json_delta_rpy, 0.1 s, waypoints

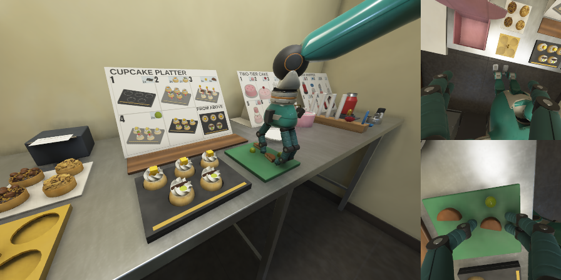R 343 -428 29, 0 0 -100, -97 25 0, 48, tips 0 -33 146, 12 32 147, -12 32 147. L 382 215 412, -1 -1 -100, 0 -100 1, 126, tips 0 75 145, 12 -74 147, -12 -74 147. Base. Head -39 24. Camera 179 -59 234, 71 -58 -41, -63 -77 0

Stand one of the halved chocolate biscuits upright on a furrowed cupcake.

{"right": {"position": {"x": 0.1, "y": -0.1, "z": -0.2}, "rotation": {"roll": 0.1, "pitch": -0.1, "yaw": -0.4}, "grip": 0.29, "thumb": {"thumb_x": 0.0, "thumb_y": 8.0, "thumb_z": 0.0}, "index": {"index_x": 0.0, "index_y": -8.0, "index_z": 0.0}, "middle": {"middle_x": 0.0, "middle_y": -8.0, "middle_z": 0.0}}, "left": {"position": {"x": -0.3, "y": 0.0, "z": -0.1}, "rotation": {"roll": 0.3, "pitch": -0.4, "yaw": 0.0}}, "base": {"forward": -0.1, "left": -0.5, "turn_left": 0.0}, "head": {"pan": 0.8, "tilt": -0.3}}
